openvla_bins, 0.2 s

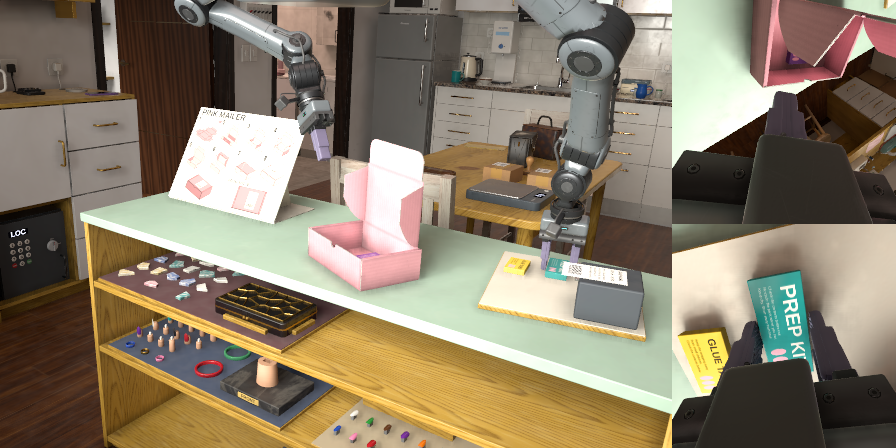R 498 92 1364, 4 88 48, 91 16 -38, 49. L -29 -165 1458, 23 96 -18, 43 -27 -86, 0. Base. Camera 509, 4 -95 -30

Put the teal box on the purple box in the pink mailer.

128 128 128 128 128 128 90 128 128 128 128 128 128 0 128 128 128
